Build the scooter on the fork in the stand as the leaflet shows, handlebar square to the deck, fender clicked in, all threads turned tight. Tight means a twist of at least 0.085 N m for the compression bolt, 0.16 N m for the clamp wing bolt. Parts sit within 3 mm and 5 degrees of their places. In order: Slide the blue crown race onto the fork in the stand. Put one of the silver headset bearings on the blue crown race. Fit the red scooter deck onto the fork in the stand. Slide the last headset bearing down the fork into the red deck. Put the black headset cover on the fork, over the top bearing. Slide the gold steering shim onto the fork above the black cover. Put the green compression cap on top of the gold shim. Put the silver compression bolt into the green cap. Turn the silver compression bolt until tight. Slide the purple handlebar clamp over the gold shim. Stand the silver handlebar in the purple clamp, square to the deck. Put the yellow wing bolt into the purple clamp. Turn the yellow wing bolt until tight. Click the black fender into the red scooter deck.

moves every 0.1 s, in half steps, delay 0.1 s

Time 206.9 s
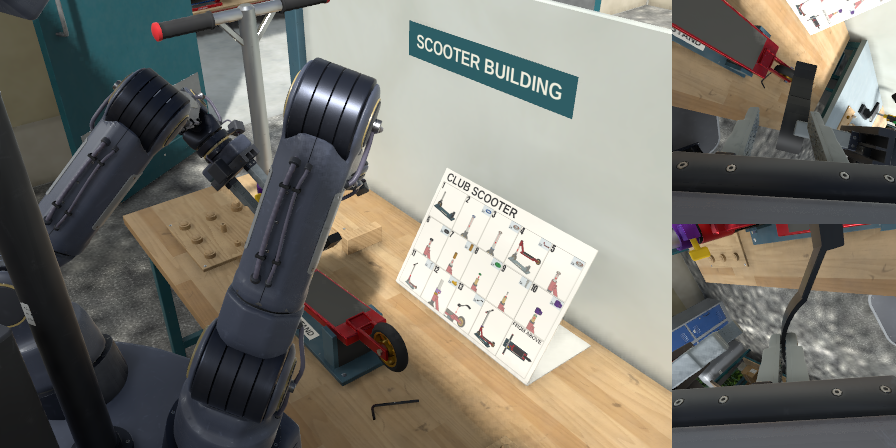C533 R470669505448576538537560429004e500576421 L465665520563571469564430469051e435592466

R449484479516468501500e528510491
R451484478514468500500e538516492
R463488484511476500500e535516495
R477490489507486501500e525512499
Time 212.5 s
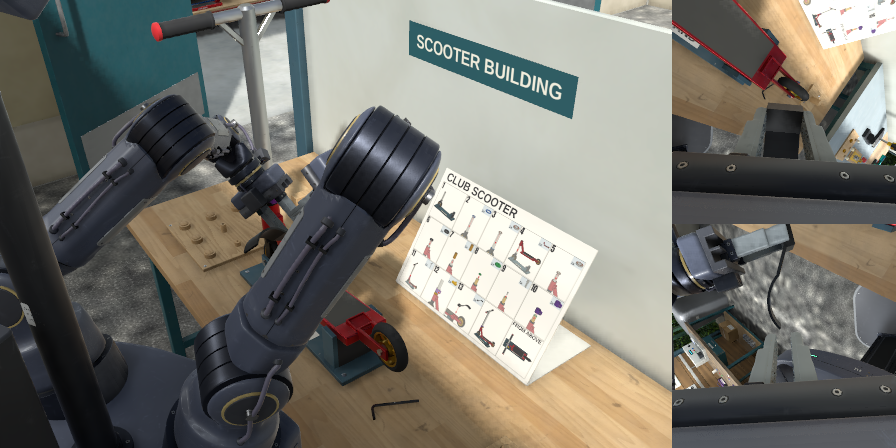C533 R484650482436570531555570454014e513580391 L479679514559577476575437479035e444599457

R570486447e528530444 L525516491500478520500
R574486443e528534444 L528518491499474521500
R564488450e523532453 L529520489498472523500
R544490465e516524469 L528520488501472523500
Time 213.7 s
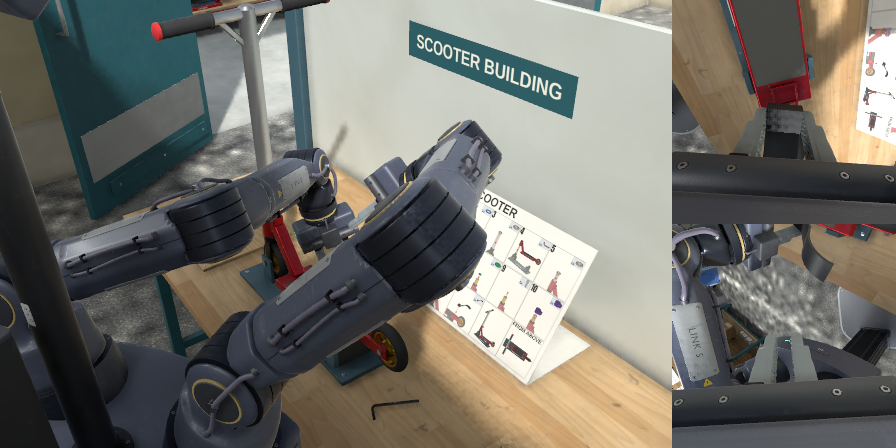C533 R506646466436570531555570454014e520589375 L498699507520598499592481533035e458623437

R497498500 L527548487499472521500e516562507
L522546488499476518500
L515546490500482514500
L508542494499490507500
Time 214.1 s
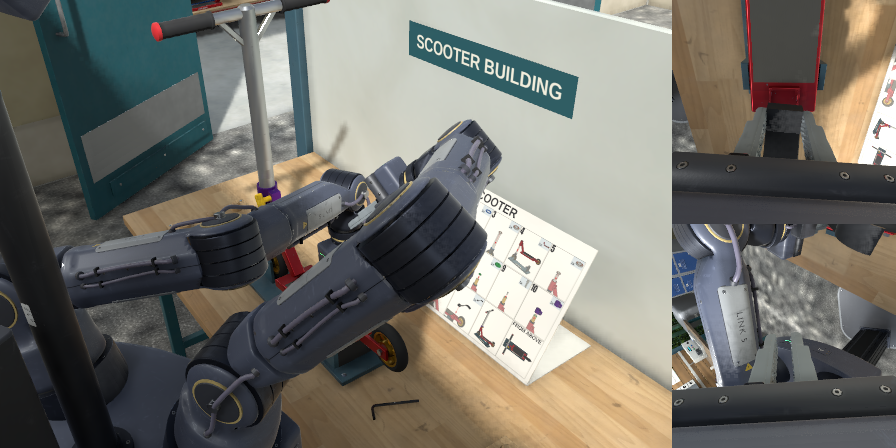C533 R506646466436570531555570454014e520589375 L504709505504600501586496551035e461635439

L501536496
L499522499
L497510500
L497502500500500500500
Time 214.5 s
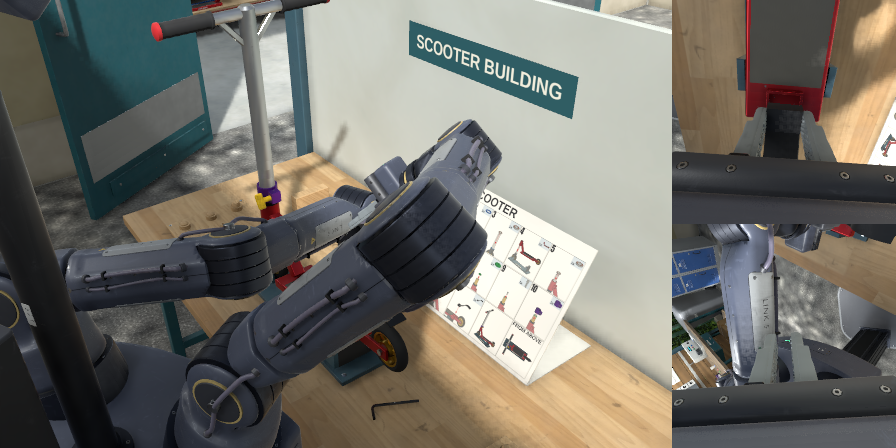C533 R506646466436570531554570454014e520589375 L506717504500600500583500555035e462641441

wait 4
R496498499
R494498500
hold
hold
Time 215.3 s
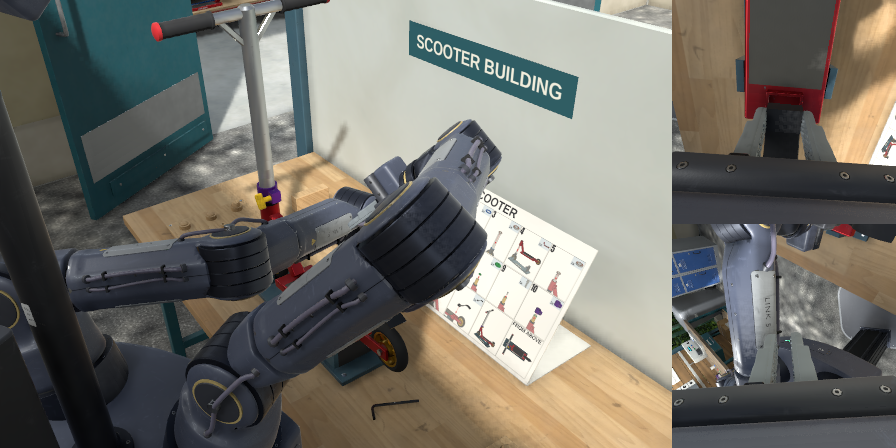C533 R506646466436570531554570454014e520589375 L506718504500600500583500555035e462641441

hold
L499502499
L499504499
L497508500
L496512499
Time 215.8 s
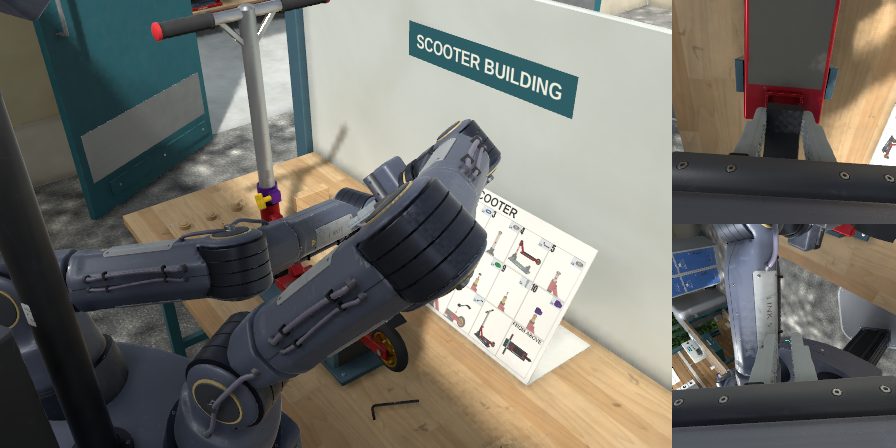C533 R506646466436570531554570454014e520589375 L506718504500600500583500555035e462641441

L496514499501498501500
L497514500
L499514499500500500500
L497512500
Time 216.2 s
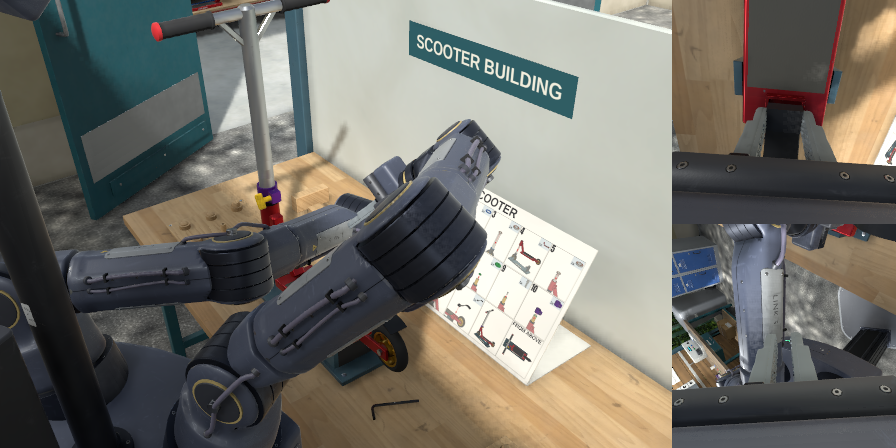C533 R506646466436570531554570454014e520589375 L506721504499600501583500556035e462643441

L497508500
L499504499
hold
L496502499
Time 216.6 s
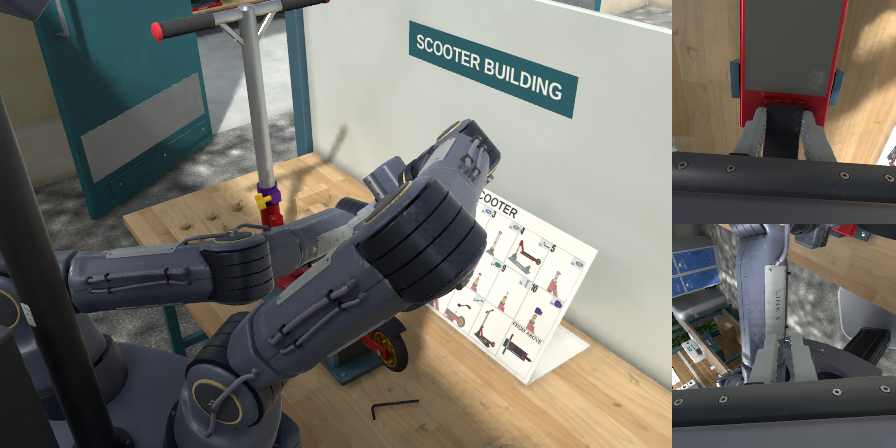C533 R506646466436570531555570454014e520589375 L506723504500600500583500556035e462644442

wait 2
L497504500
L497508500
L497514500
L496520499
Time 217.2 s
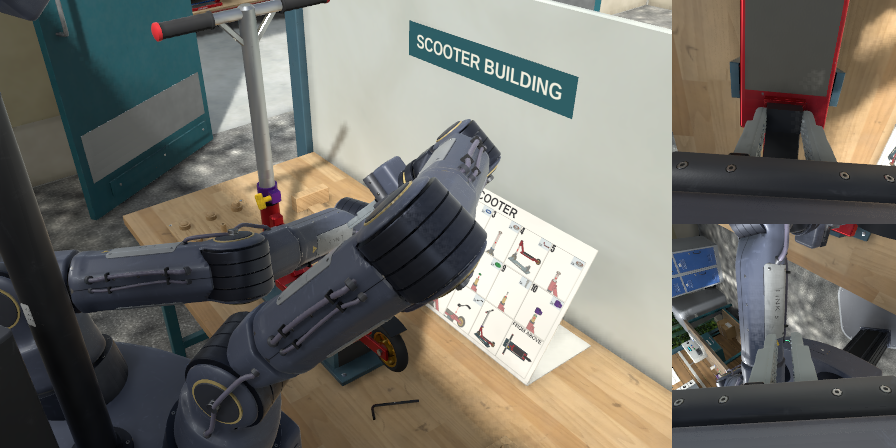C533 R506646466436570531555570454014e520589375 L506723504500600499583500556035e462644442

L496528499
L496534499
L499536499
L499538499
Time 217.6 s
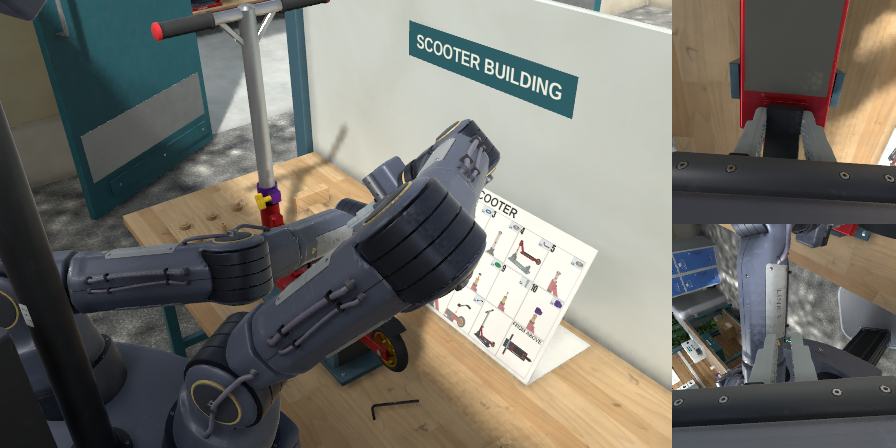C533 R505646466436570531555570454014e520589375 L506724504500600500583500555035e462644443

hold
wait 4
L499534499
L499528499
L497516497
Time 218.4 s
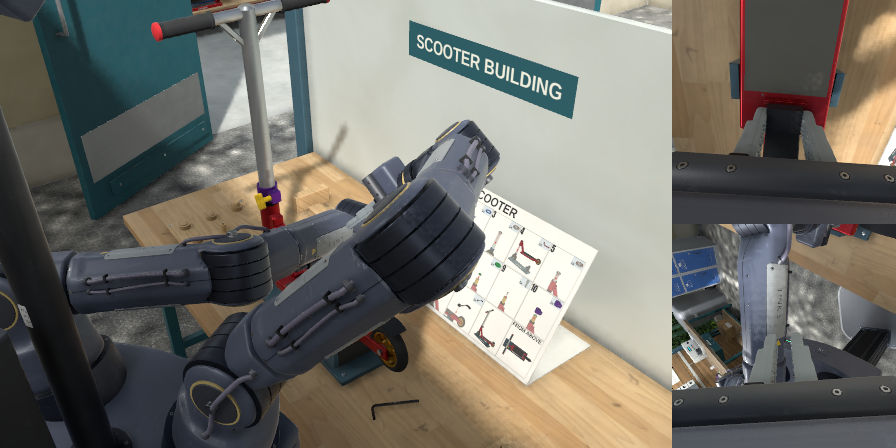C533 R505646466436570531555570454014e520589375 L506724504500600501583500555035e462645443

L497506497
L499500499
L499494499
hold
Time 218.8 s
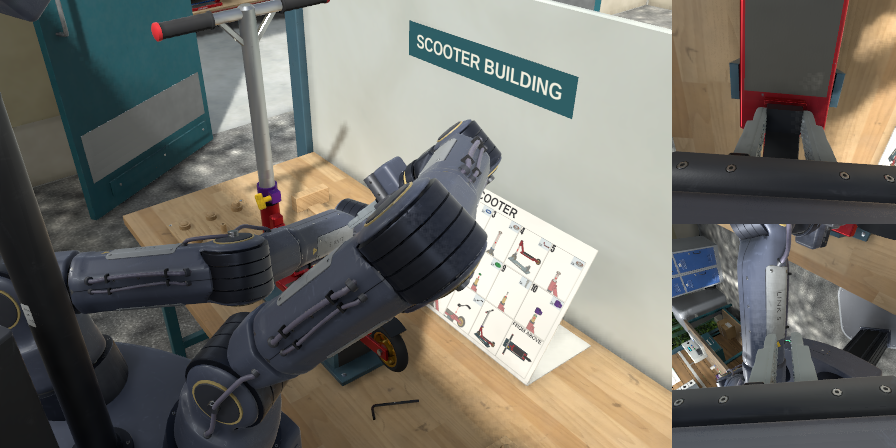C533 R506646466436570531554570454014e520589375 L506724504500600500583500555035e462644442

hold
R497498497500500500536 L499494499500500500519
R497500497
hold
R496500499
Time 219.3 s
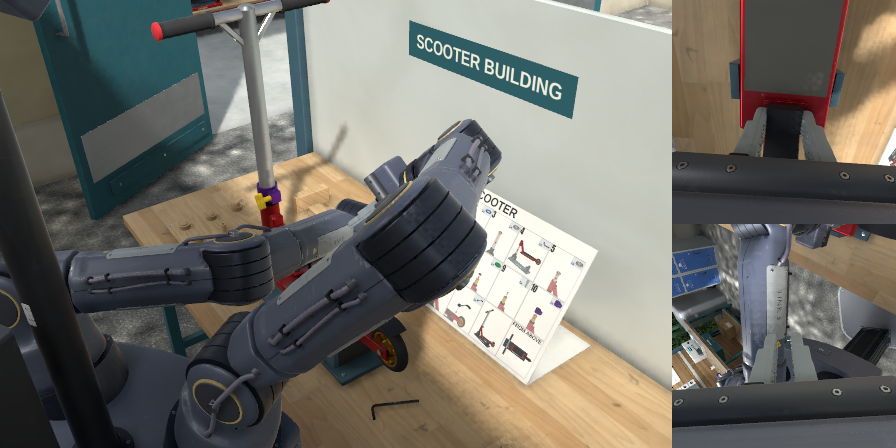C533 R506646466436570531554570454021e520589375 L506724504500600501583500555035e462644442

hold
hold
hold
hold
L496494499
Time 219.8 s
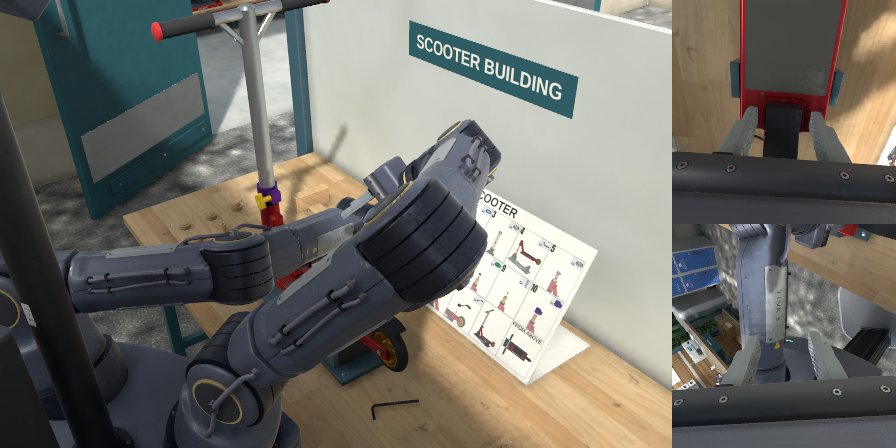C533 R506646466436570531554570454050e520589375 L506723504499600500583500555054e462644442

L496482499
L499464499
L499444499
L491428495e494466486
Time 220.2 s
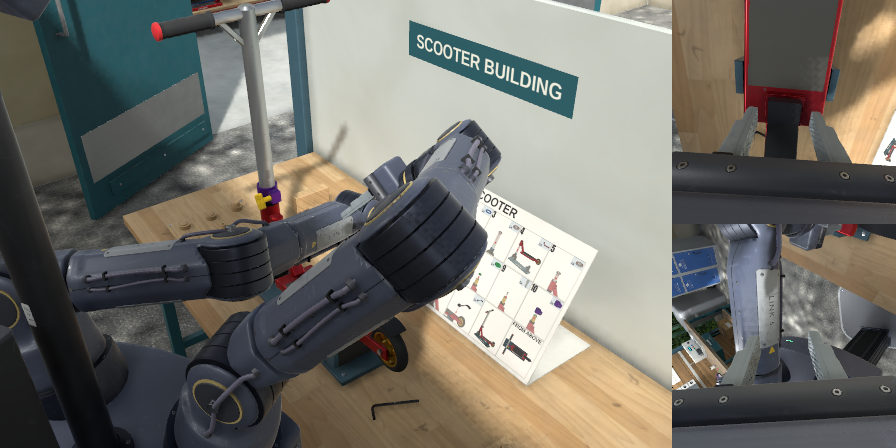C533 R506646466436570531554570454050e520589375 L506718504500600500583500555054e462642441

L483418486e492464473
L475416474e488456461
L467418465
L465430467
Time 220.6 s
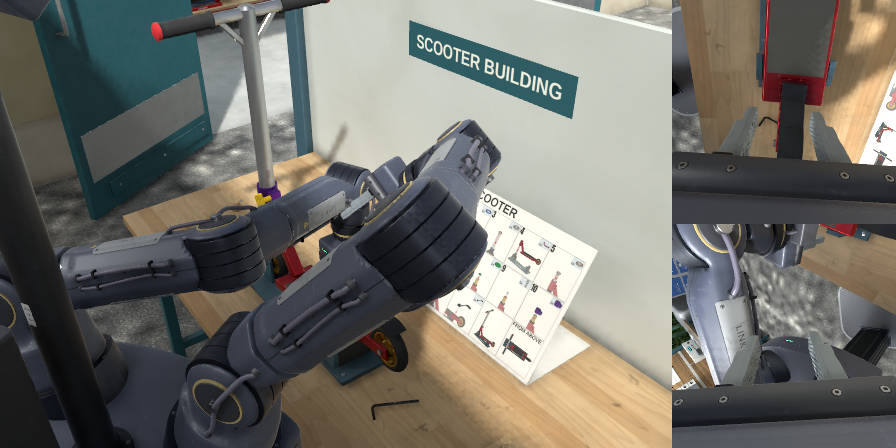C533 R506646466436570531554570454050e520589375 L502701500500600501583500555054e460633436

L474452475
L484472485
L491490495
L496496499
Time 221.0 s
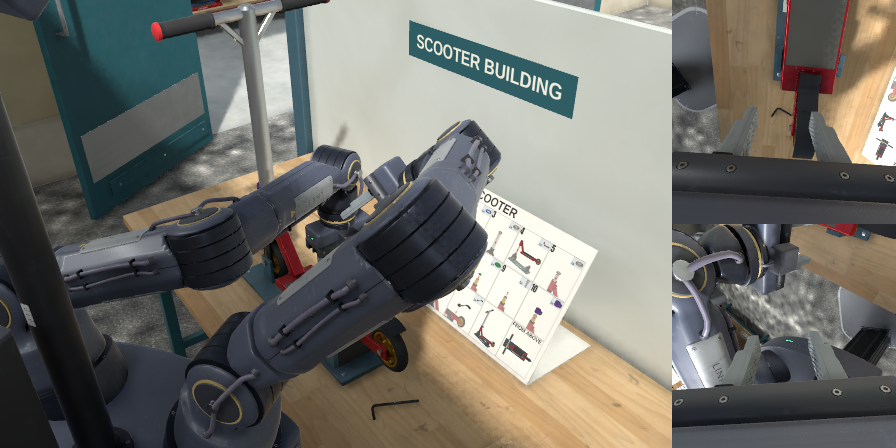C533 R506646466436570531554570454050e520589375 L498692496500600501583500555054e457626429

hold
hold
hold
hold
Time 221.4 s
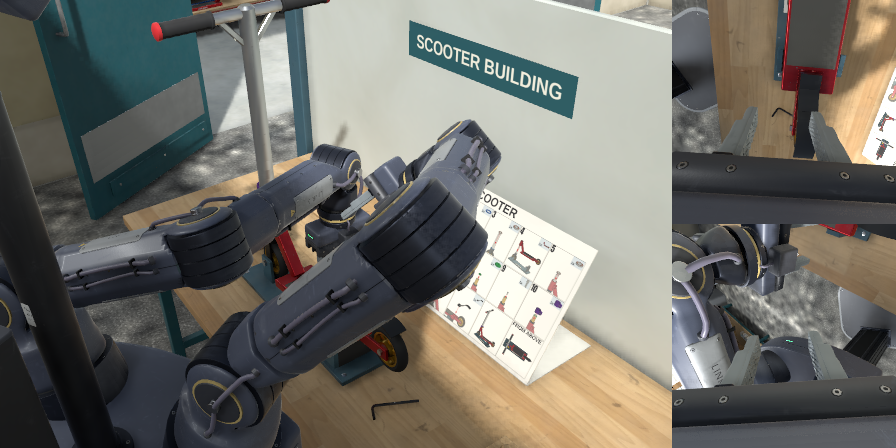C533 R506646466436570531554570454050e520589375 L498692496499600500583500555054e457626429

hold
hold
hold
hold
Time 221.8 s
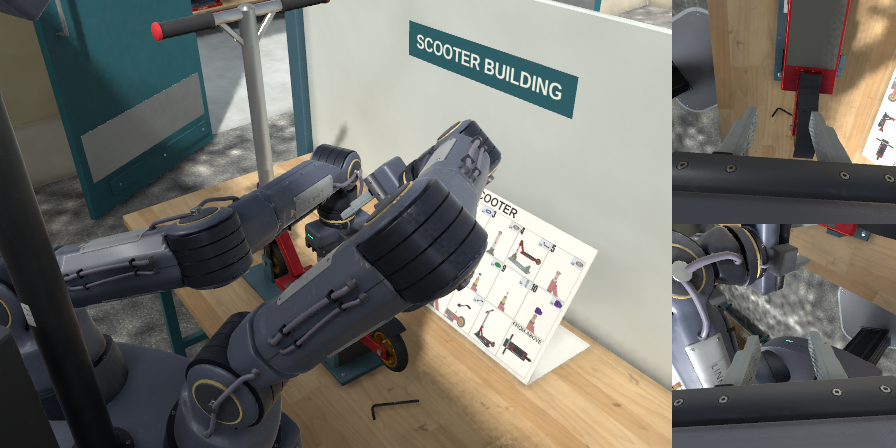C533 R506646466436570531554570454050e520589375 L498692496499600500583500555054e457626429

done
